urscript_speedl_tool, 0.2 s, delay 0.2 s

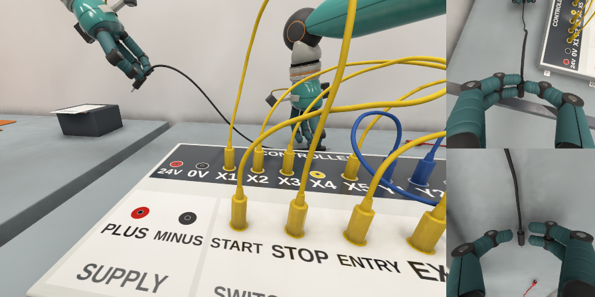R 198 165 413, 20 98 0, 1 0 100, 22, tips 0 -20 130, 12 19 130, -12 19 131. L -158 19 402, 55 84 2, 4 -1 -100, 5, tips 0 13 130, 12 -8 130, -12 -11 131. Base. Head 0 23. Camera 982, 0 39 92, 100 0 0

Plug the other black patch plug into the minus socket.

speedl(in_tool([-0.034, 0.002, 0.046, 0.00, 0.00, 0.00]), a=5) # right
rq_move(209) # right
set_thumb([0.000, 0.000, 0.000]) # right
set_index([0.000, 0.000, 0.000]) # right
set_middle([0.000, 0.000, 0.000]) # right
speedl(in_tool([0.000, 0.000, 0.000, 0.00, 0.00, 0.00]), a=5) # left
rq_move(255) # left
set_thumb([0.000, 0.000, 0.000]) # left
set_index([0.000, 0.000, 0.000]) # left
set_middle([0.000, 0.000, 0.000]) # left
set_base([0.000, 0.000, 0.00])
set_head([0.00, 0.00])
